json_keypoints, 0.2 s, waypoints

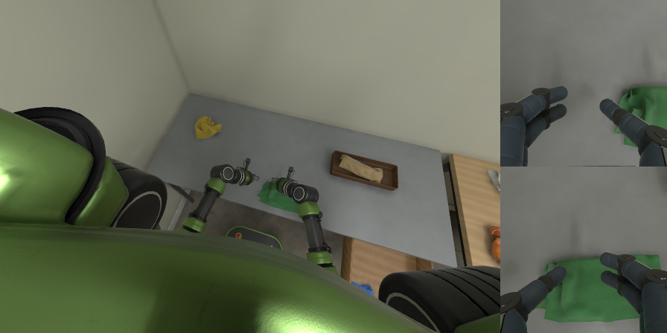R 435 -51 942, 50 1 -87, 4 -100 2, 38, tips 0 -28 145, 12 27 147, -12 27 146. L 419 133 941, 50 1 -87, -6 -100 -4, 36, tips 0 27 145, 12 -26 147, -12 -26 147. Base. Head 18 66. Camera 88 16 1804, 39 13 -91, 30 -95 0
{"right": {"points": [375.1, -52.1, 1045.7, 433.5, -22.4, 941.0, 436.1, -79.9, 942.0], "thumb": [0.0, -27.9, 145.1], "index": [11.5, 26.8, 146.8], "middle": [-11.5, 26.7, 146.5]}, "left": {"points": [358.8, 132.6, 1045.2, 416.8, 105.2, 940.0, 420.5, 161.5, 942.4], "thumb": [0.0, 27.2, 145.3], "index": [11.5, -26.2, 146.5], "middle": [-11.5, -26.5, 146.6]}, "base": [0.0, 0.0, 0.000], "head": [0.310, 1.145]}

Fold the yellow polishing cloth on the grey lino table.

{"right": {"points": [374.7, -52.2, 1045.7, 433.1, -22.4, 941.2, 435.6, -80.0, 942.1], "thumb": [0.0, -28.0, 145.0], "index": [11.5, 26.6, 146.9], "middle": [-11.5, 26.1, 146.1]}, "left": {"points": [358.4, 132.7, 1045.3, 416.5, 105.3, 940.1, 420.1, 161.5, 942.6], "thumb": [0.0, 27.0, 145.4], "index": [11.5, -26.1, 146.6], "middle": [-11.5, -26.8, 146.5]}, "base": [21.4, 49.5, 0.000]}
